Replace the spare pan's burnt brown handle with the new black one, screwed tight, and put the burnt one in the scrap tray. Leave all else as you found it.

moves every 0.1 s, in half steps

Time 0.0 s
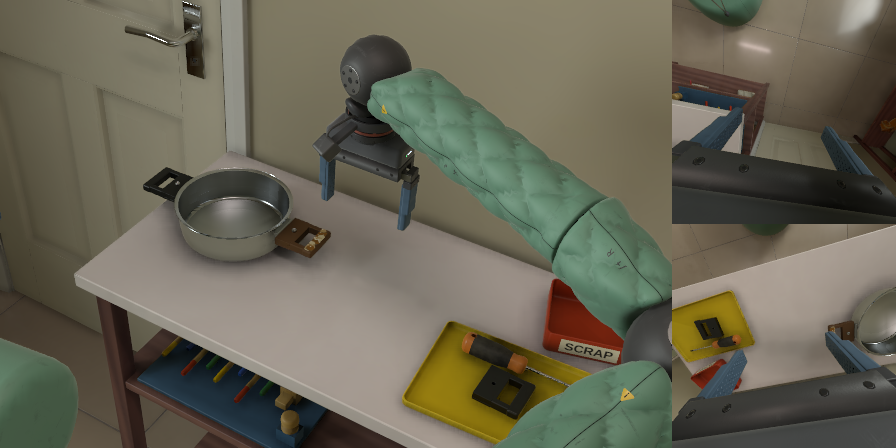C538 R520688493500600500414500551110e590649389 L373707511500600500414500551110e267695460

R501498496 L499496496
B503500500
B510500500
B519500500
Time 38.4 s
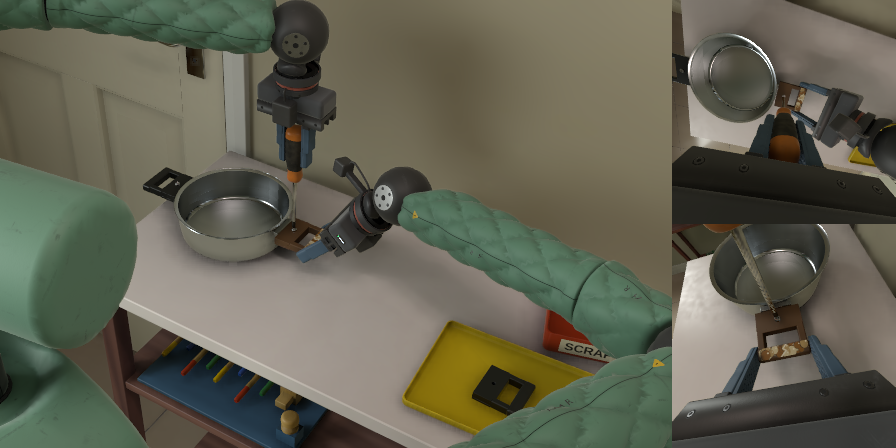C538 R503735529441573534550500587066e607674408 L495696534500600500583500444028e369628526

L501508496500552500500e523460489
L501504498500496500500e526452485
L501504498500442500500
L502504501500414500500
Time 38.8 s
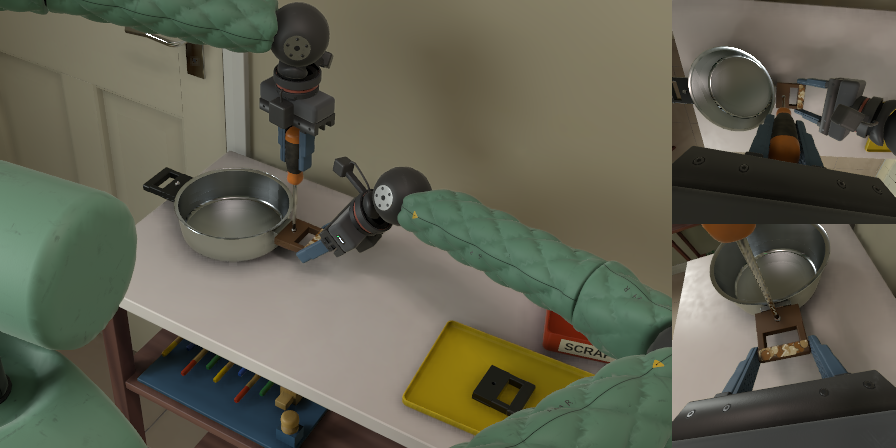C538 R503735529441573534550500587066e607674408 L495697534500600500581500442028e371618523

L503504499502398501500
L503504499502390501500e521482494
L499504497503386499500
L499504497503388499500
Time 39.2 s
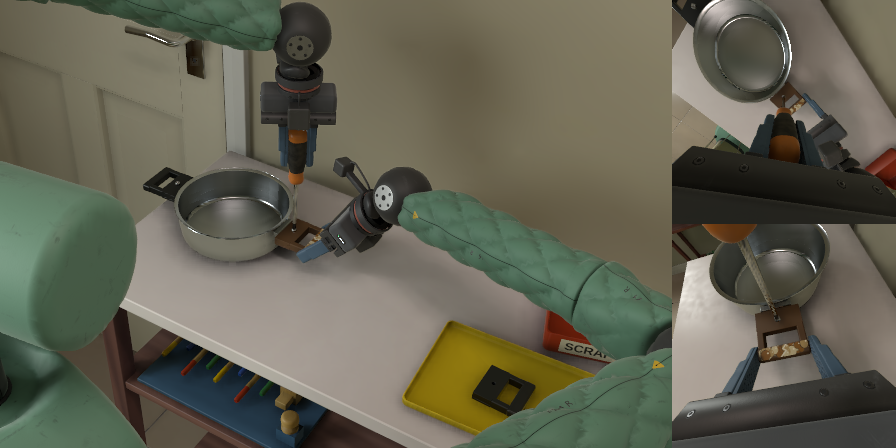C538 R503735529441573534550500587066e607675408 L495697534499600500599501515028e373612520

L499502497503390499500e517494499
L499504502500396500500
L499504504498396499500
L498504499502392501500
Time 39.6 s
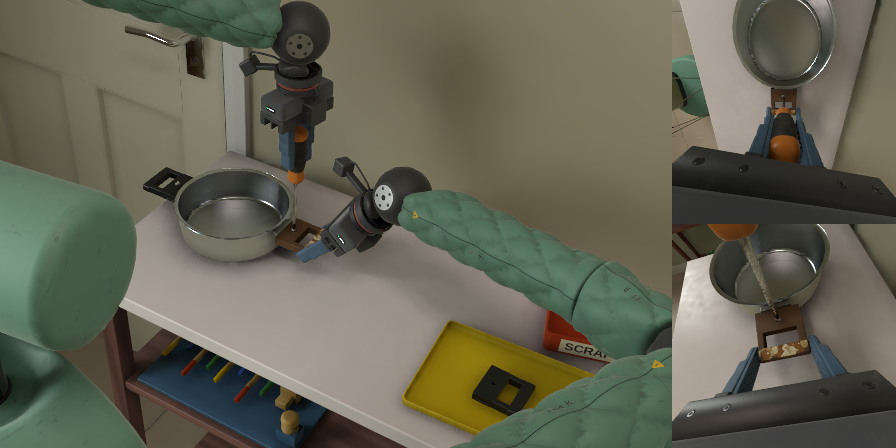C538 R503735529441573534550500587066e607675408 L495697534500600499559501580028e374607518

L499504497504386501500e525472487
L499502496504386501500e521486494
L497504497502386501500e516500501
L494504498501384498500e513506504
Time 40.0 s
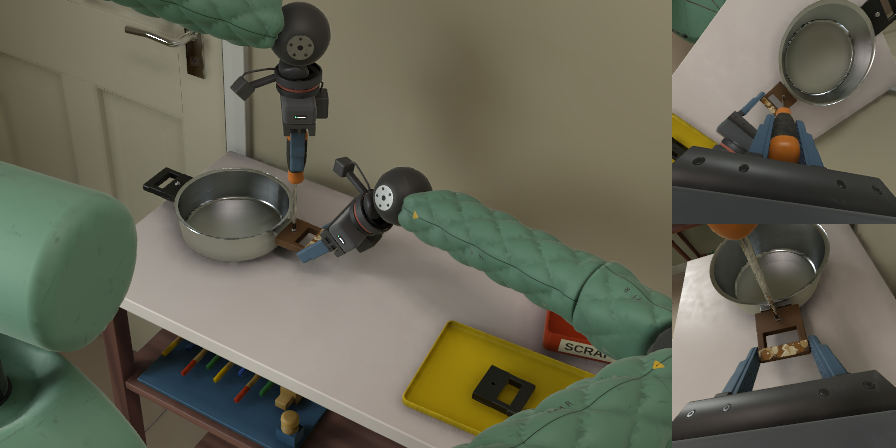C538 R503735529441573534550500587066e607675408 L495697534499600500480500598028e376601515

L494502498501386498500e510510508
L496502499500386500500e514512509
L498502499499388502500e516510508
L497502495502392501500e516510508
